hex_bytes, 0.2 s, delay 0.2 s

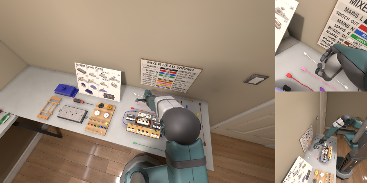R 49 779 419, -26 96 7, 23 -1 97, 2, tips 18 34 107, 18 59 108, 6 44 74. Base. Head 82 58. Camera 930, 0 85 53, 100 0 0

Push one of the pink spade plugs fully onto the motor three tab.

7C583F97680880E801FB1800800800800800800800800800800800800800800
